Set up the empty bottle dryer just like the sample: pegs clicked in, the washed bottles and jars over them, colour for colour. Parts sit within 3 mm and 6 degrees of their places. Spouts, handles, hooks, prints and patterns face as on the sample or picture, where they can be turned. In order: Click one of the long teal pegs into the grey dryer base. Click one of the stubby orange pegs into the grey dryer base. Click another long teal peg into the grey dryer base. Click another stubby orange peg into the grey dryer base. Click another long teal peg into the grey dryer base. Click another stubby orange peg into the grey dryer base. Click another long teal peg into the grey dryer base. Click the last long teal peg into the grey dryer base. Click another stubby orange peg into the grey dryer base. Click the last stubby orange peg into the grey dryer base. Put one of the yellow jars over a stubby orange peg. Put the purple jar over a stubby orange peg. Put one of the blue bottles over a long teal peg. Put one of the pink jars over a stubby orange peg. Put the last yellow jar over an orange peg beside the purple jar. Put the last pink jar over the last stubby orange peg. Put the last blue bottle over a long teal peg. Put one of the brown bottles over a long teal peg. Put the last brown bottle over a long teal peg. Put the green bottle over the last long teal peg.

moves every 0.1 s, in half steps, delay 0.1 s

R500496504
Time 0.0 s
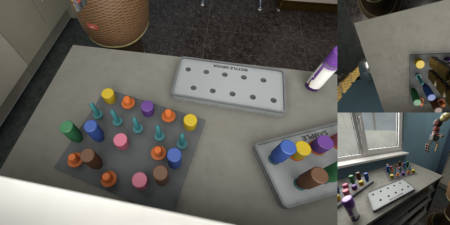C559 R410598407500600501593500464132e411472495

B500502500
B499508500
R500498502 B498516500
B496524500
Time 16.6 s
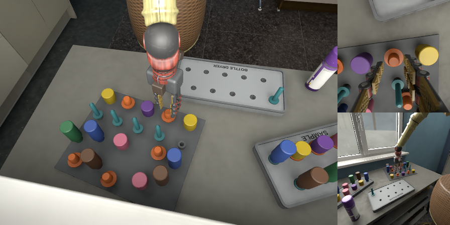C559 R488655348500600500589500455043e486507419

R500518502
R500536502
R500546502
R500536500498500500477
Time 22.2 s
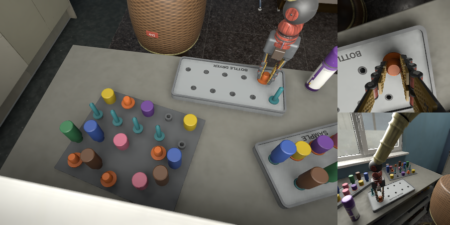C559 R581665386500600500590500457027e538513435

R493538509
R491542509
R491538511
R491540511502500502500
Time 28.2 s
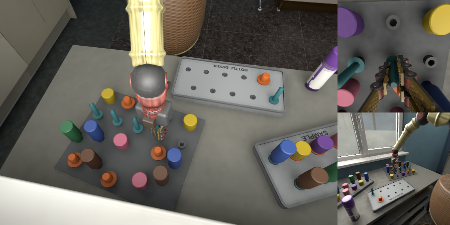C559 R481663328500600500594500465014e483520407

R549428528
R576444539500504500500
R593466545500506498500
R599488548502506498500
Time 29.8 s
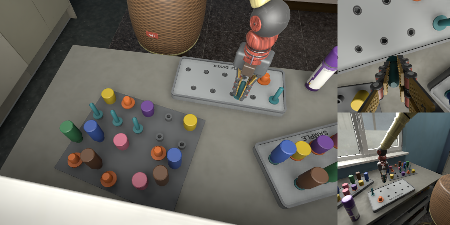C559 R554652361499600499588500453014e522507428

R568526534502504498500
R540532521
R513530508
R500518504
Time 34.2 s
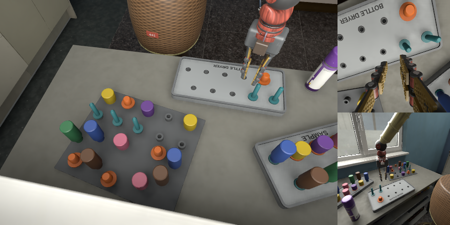C559 R550639366501600500587499451027e515497436

R379504498500500502500
R381510498
R381514498
R379514498
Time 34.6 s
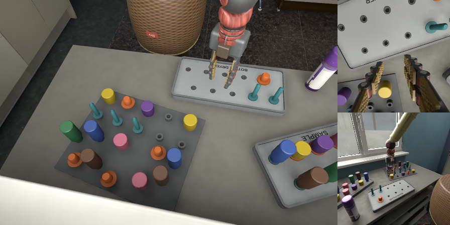C559 R526641365501600500587499451044e503495435

R379514498
R379514498
R381516500500498502500
R381516498
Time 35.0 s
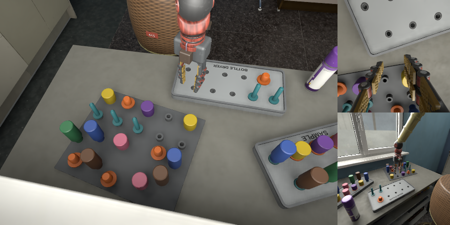C559 R502645365501600500587499452044e492495433

R382514496
R379514498
R379514498
R379514498
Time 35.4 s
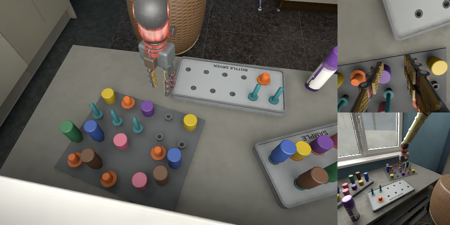C559 R478648364501600500588499452044e480497431

R382514496
R392516497500498504500
R406520497
R432522500
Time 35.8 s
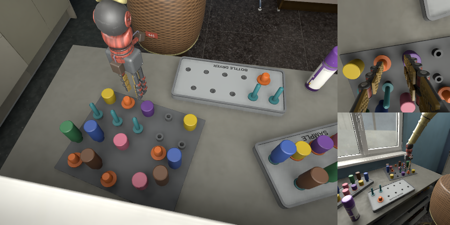C559 R456652363501600500588499453044e469501429

R458522501
R482514502
hold
hold
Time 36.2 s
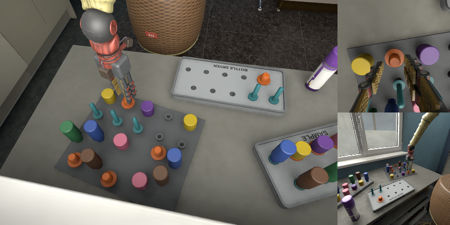C559 R450655363500600500588500453044e466503427

hold
R500516502
R500534500
R500544500
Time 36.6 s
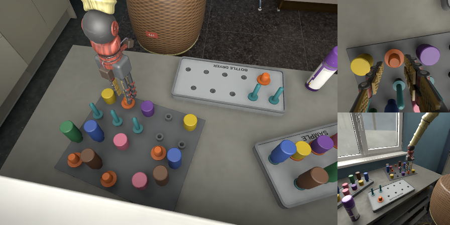C559 R450659363500600500588500453044e466505425

R500536498498500500477
R500526502
R500516504
R500506504500500500500
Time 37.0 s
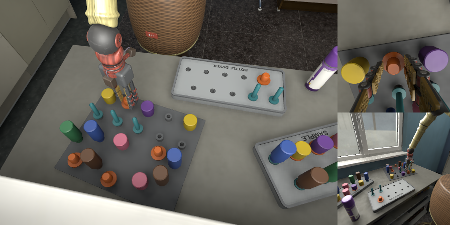C559 R450665362500600500588500453039e465509422

hold
hold
hold
R498474504
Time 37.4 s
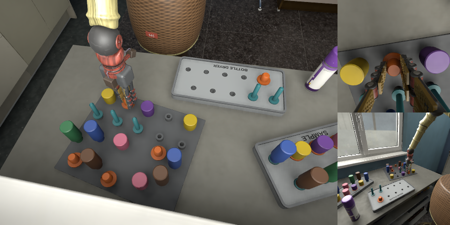C559 R451666362500600500588500453027e465510421

R503448504500500500493
R525428509
R552428516
R578444523
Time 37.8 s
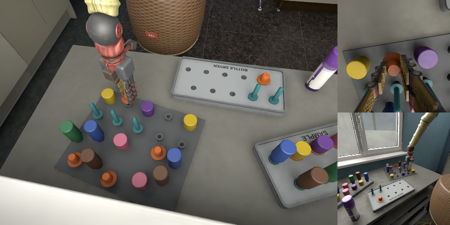C559 R456654364499600500588500453027e469501428

R596464526
R603486529500498498500
R605494529
R605500531
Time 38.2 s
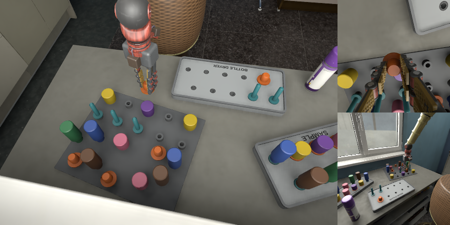C559 R476650369499600500588501453027e480496433

R605500531
R607500531500498498500
R607498529
R607500529
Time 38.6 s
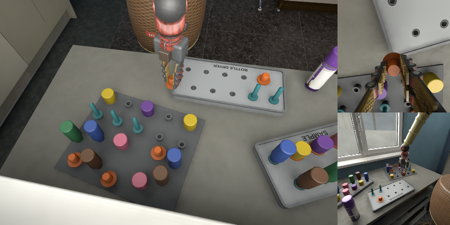C559 R498650374499600499589501454027e492495436

R605500531
R605500531500498496500
R607500529
R607500529
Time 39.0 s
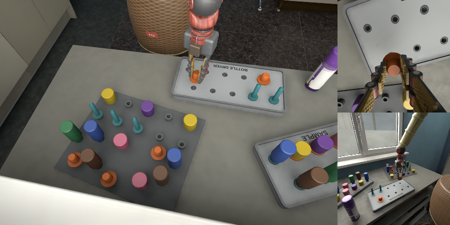C559 R520651380499600499589501455027e502495438

R607500529
R607500531500498498500
R607500531
R607502529
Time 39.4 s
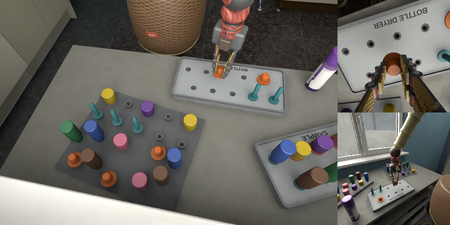C559 R542652385499600499590501456027e514497441

R604508527
R592518525
R574526519
R543534513
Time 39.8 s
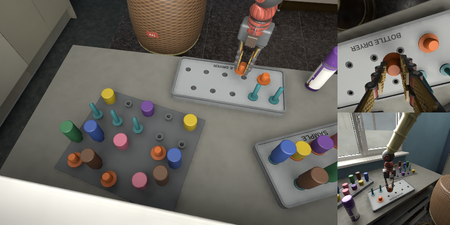C559 R561655390499600499590501456027e525501441

R515532506500498498500
R500520502
R498504500500500498500
hold
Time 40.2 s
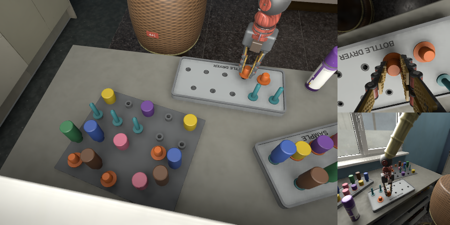C559 R563660390500600500590500456027e527504439

hold
R500500504
R498504504
R498506504
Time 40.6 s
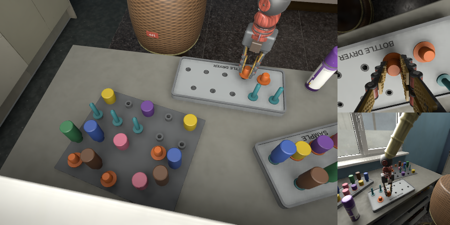C559 R563661390500600500590500456027e527504439

R498506504
R500504502
R500502502
R500502502
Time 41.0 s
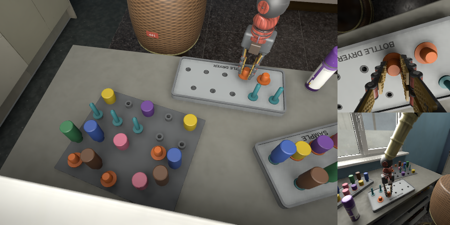C559 R563663390500600500590500456027e528505438

R498506504
R498514504
R498522504
R495526505
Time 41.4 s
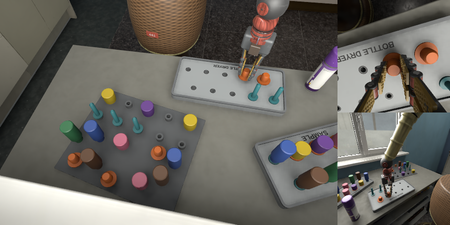C559 R563665390500600500590500456027e529507437

R497526506
R495528507502500502500
R495532509
R493536509
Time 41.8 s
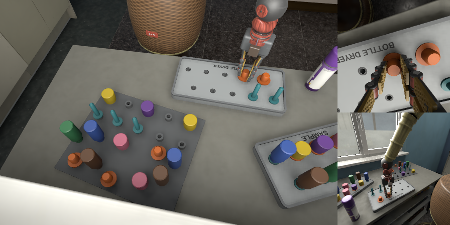C559 R563665390500600500590500456027e529508436

R493540511
R493534511
R493532511
R495520507
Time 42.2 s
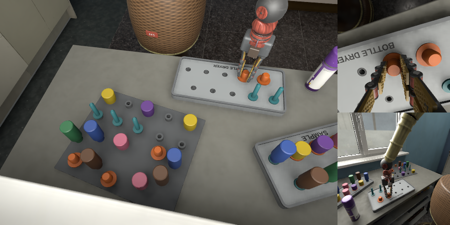C559 R563666390500600500590500456027e530509436

R497506506500500500500
R498504504
R498502504
hold
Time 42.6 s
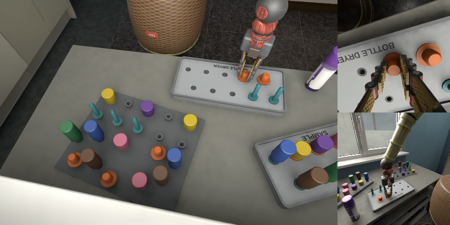C559 R563666390500600500590501456027e529508436

hold
R500500504498500500513
R500498504
hold
R500494504
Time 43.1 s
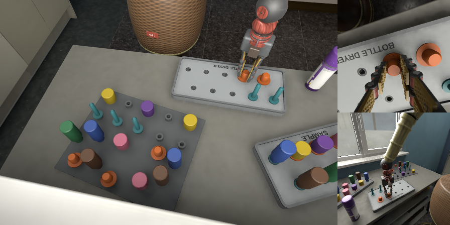C559 R563666390499600500590500456028e529508437

R498474504
R496448503
R496416502
R490400501
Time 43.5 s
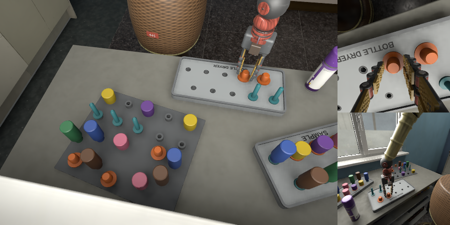C559 R563660390500600500590500456040e526502441

R468404484500496500500
R437426468502494500490
R413454453502492500500
R404474446502492500500
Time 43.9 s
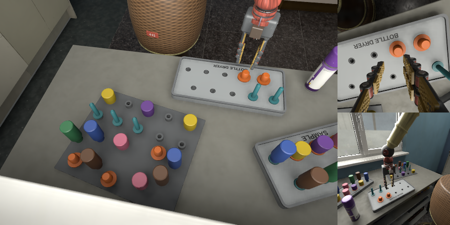C559 R554643386500600500591500458040e515493445

R398488447500492502500
R398492447498492502500
R397494449498492502500
R398494447500490502500
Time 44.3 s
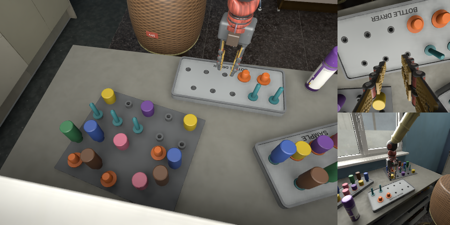C559 R534641375501600500593499464030e505493440

R398494447500490504500
R398494445498492504500
R400492446498492502500
R398492445500492502500
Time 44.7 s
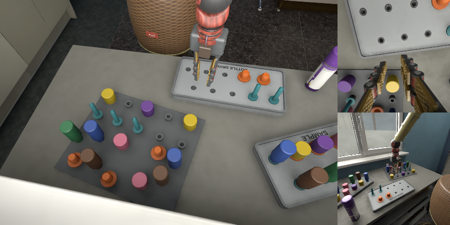C559 R513640364500600500595500470030e496494435

R398492445500490502500
R398494445498490502500
R398494447498492502500
R398494447498492502500
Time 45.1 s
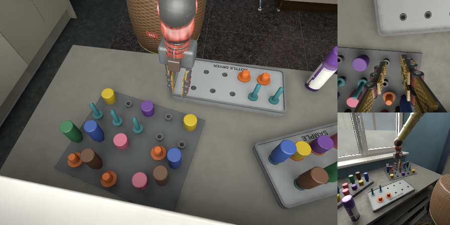C559 R493639352501600500597499476030e486498429

R400496448500492502500
R402500448500490502500
R409508451498492502500
R420516460498494502500
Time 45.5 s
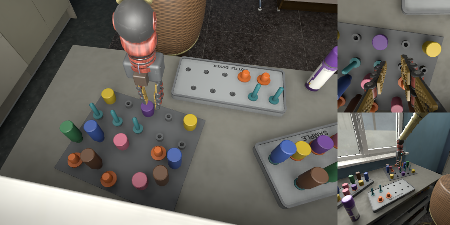C559 R472639341501600501598499482030e477503422

R445520475498496502500
R468518484
R487512494498498502500
hold
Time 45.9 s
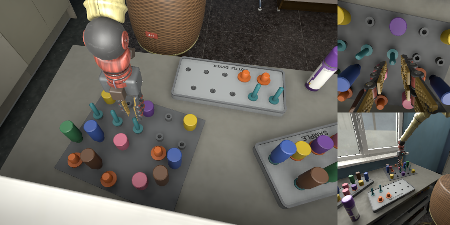C559 R462644336501600500599499485030e473508418

Re498504482
hold
hold
R500522502
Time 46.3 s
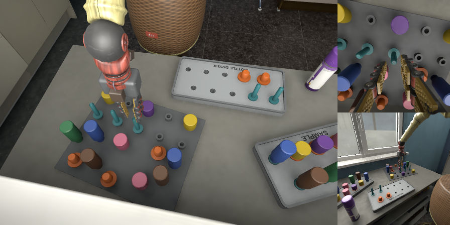C559 R462644336500600500599500485030e473507417

R500548500
R500570502
R498570500
R498564504
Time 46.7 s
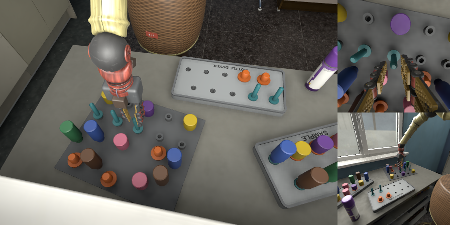C559 R462655335500600500599500485030e472515412

R498550504500500500479
R500532504
R500520502
R500508502
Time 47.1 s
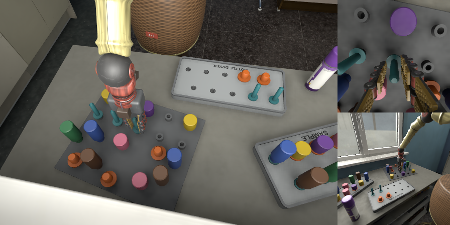C559 R462665335500600501599500485030e472520409

hold
hold
hold
hold
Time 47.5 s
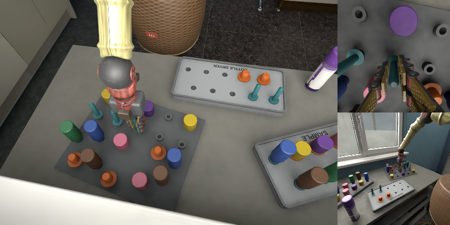C559 R462666335500600500599500485015e472520408

hold
R500498502500500500494
hold
hold
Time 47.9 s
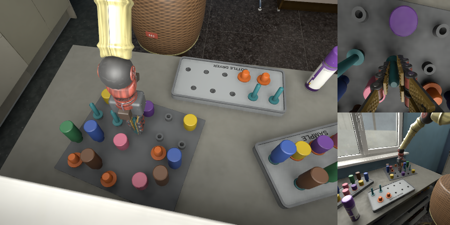C559 R462666335500600500599500485014e472520408

R498472504498500500504
R501448508
R513426524500498500500
R530428550502496500500
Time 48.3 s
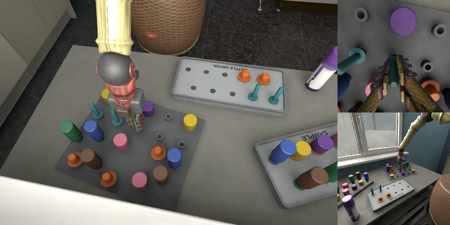C559 R462660336500600499599500485014e473514413

R546444570500492500500
R556466585500490500500
R559486592502490500500
R561494592502490498500
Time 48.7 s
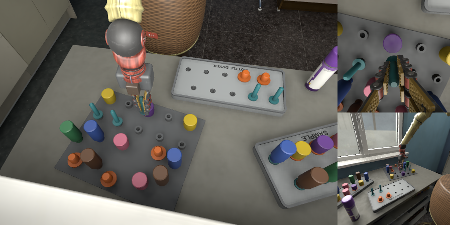C559 R472650350499600499600501491014e479502424

R561502592502490498500
R561502594502488498500
R561500594502488500500
R561500596500490500500
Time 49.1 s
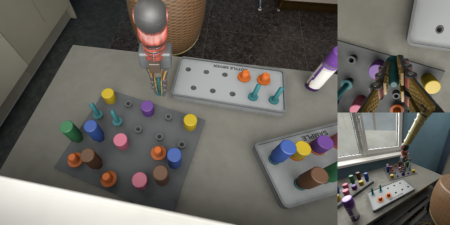C559 R485651368499600500600501499014e486496433

R561500594500490498500
R559502594502490498500
R559504592502488498500
R560510590502490498500
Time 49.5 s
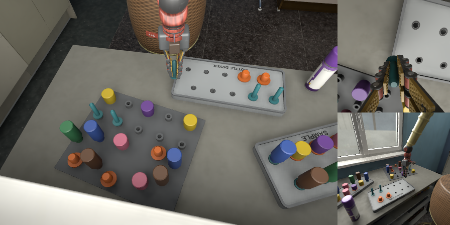C559 R498652387499600500600501506014e492492442

R553518579500492498500
R540526565500492498500
R523532539
R508532515
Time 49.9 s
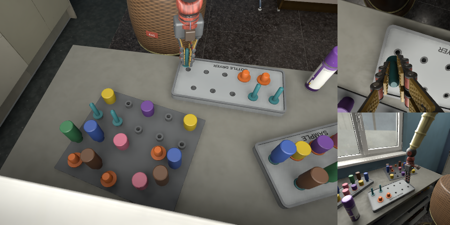C559 R508656402499600499599501512014e498492445

R500520502
hold
hold
hold
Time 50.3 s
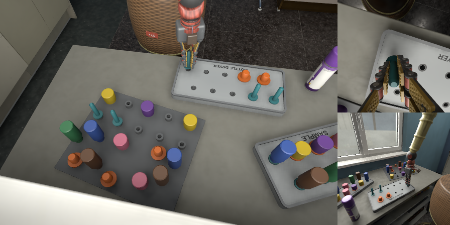C559 R508660402500600500599500512014e498494443

hold
hold
R500502500
R502506500
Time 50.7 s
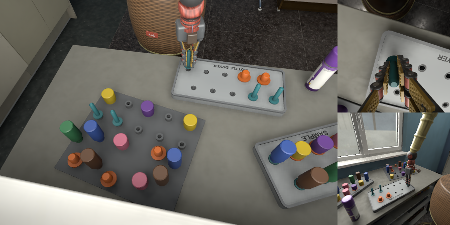C559 R508660403500600500599500512014e498494443

R502508502
R500504504
R498502504
R498502502
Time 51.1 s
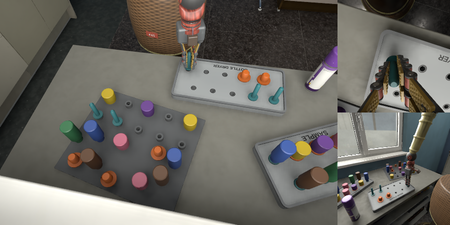C559 R509662402500600500599500512014e499495441

R498504502
R500506502
R500514502
R500522504
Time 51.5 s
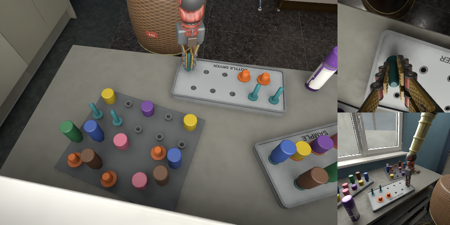C559 R509663402500600500599500512014e499497440

R498524504500500500500
R500522504
R499526506
R497528506502500500500
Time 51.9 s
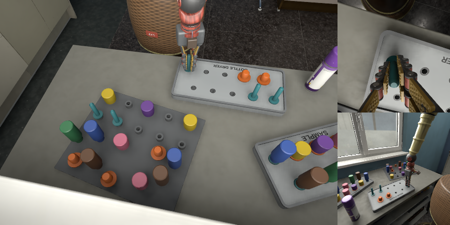C559 R509665403500600500599500512014e500498438

R497530508
R497534508
hold
hold
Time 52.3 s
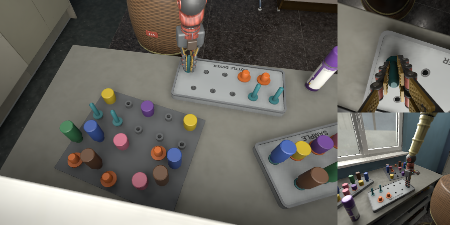C559 R509666403500600501599500512014e500499437

R499518506
R500506502498500500500
R500504502
hold
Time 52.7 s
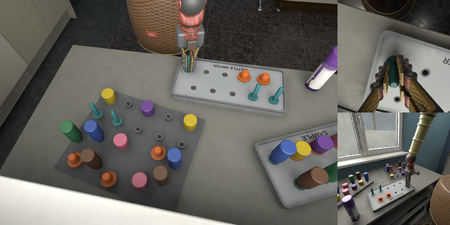C559 R509666403500600501599500512014e499499438

hold
R500500502498500500513
R500498502
hold
R500494502
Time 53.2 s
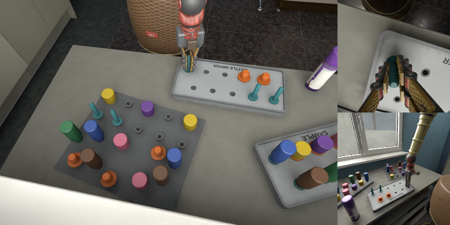C559 R509666403500600500599500512015e499499438

R500478502
R500454504
R498422504
R498402500
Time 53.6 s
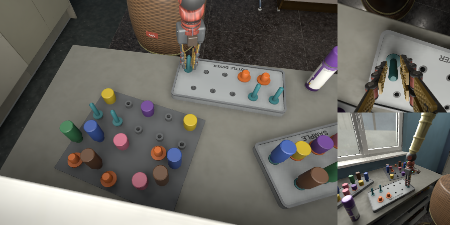C559 R509658402500600500599500512027e498493445

R494398485500498500500
R488408464502496500516
R478432435502494500500
R471456410502492500500
